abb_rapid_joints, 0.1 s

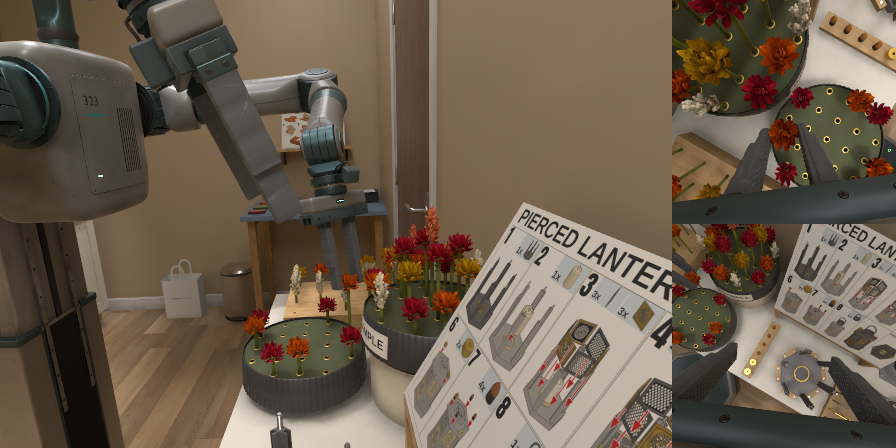R joints 103 79 -83 125 -85 84 -158, 515 -391 417, 34 16 -93, 43 -90 0, 128. L joints 96 14 -112 104 81 -60 46, 569 -41 191, 14 -15 -98, -74 -67 -1, 38. Torso joints 844. Base. Camera 613 -780 475, -8 97 -23, 100 7 -5
T_ROB_R: MoveAbsJ [102.8,78.5,-83.0,125.3,-85.2,83.7,-157.7], vmax, fine, tool0;
T_ROB_R: g_MoveTo 128.0;
T_ROB_L: MoveAbsJ [96.1,13.7,-112.4,104.5,81.2,-60.0,45.7], vmax, fine, tool0;
T_ROB_L: g_MoveTo 38.3;
Set_torso [843.5];
Set_base [0.0,0.0,0.0];

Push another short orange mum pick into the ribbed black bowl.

T_ROB_R: MoveAbsJ [102.8,78.5,-83.0,125.4,-85.2,83.7,-157.5], vmax, fine, tool0;
T_ROB_L: MoveAbsJ [95.2,11.9,-112.0,102.9,80.7,-59.9,46.2], vmax, fine, tool0;
T_ROB_L: g_MoveTo 32.3;
Set_base [0.1,0.1,0.0];
